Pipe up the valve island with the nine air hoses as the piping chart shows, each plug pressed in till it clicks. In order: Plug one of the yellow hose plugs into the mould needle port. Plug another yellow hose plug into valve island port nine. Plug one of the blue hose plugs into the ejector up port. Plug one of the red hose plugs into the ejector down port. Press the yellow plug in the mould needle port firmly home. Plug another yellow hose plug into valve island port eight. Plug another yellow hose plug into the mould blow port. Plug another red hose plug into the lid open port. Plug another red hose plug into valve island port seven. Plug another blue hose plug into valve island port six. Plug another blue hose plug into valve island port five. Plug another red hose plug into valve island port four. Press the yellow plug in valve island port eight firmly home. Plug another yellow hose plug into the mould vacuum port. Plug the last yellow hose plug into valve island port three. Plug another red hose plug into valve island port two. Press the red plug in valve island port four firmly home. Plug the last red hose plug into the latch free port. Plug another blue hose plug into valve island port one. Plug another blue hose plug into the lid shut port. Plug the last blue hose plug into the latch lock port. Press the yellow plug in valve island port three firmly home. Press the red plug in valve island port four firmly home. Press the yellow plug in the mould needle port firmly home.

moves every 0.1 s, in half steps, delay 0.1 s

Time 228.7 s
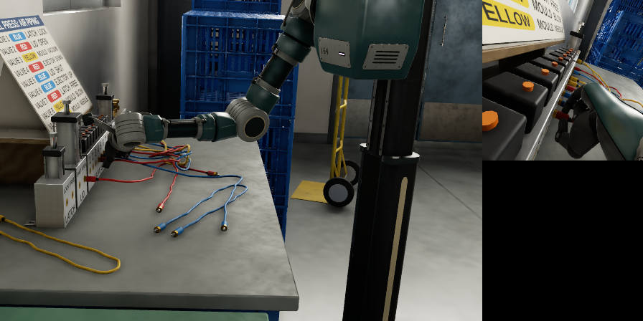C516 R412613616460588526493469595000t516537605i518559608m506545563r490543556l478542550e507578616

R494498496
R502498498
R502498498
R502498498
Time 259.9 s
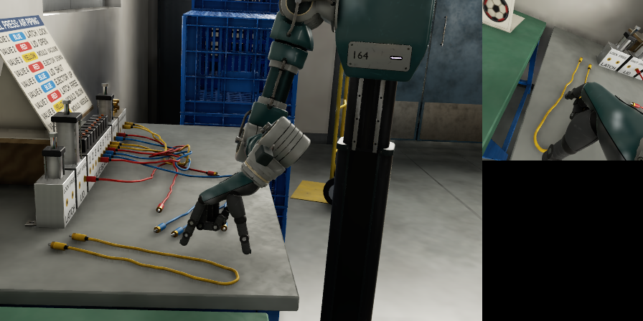C516 R493607482495597475402500520071t515488623i515605624m506543574r490540566l479539560e514583569

R479500511498516502500t500510501i500495501
R455502524496536502500t500515501i500489501
R426504539494556502500t500515499i500489501
R412502546494566504500t500511494i500488497e499496486
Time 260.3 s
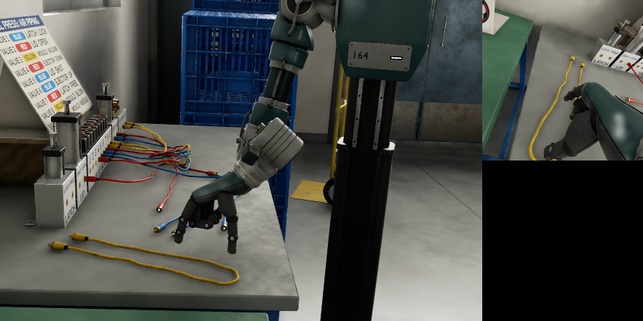C516 R487607485490596474406500535056t515499624i515597625m506543574r490540566l479539560e515583569

R400502549494574506500t500511487i499487488e493492476
R393502551494580508500t501511485i501486483e490488465
R391504553494582508500t501510488i501489486e486486457
R391502553496582508500t502511493i502490493
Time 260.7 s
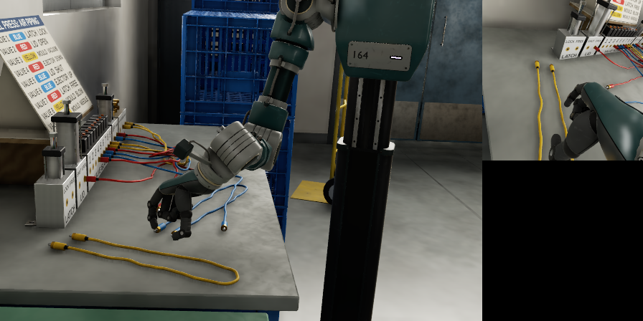C516 R466608495474594479436500577033t516514611i516579611m506543574r490540566l479539560e514582565

R391502551498580510500t501509497i501490498
R396502549498578510500i501495500e475466431
R406506544500570508500t500502500i501495500
R422510536500560506500i500496500
